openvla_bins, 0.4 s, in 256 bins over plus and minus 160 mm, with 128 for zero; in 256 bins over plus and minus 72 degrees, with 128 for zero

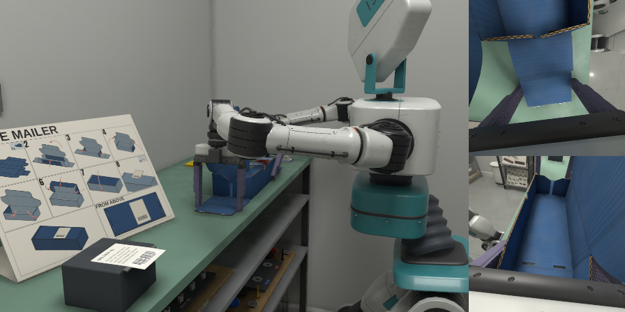R 71 62 1517, -28 72 -64, -94 -6 34, 124. L -43 135 1202, -2 99 12, 95 6 -32, 110. Base. Camera 1249, -1 -98 -20

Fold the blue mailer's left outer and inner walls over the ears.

128 128 128 128 128 128 245 129 107 126 129 128 128 190 128 128 128
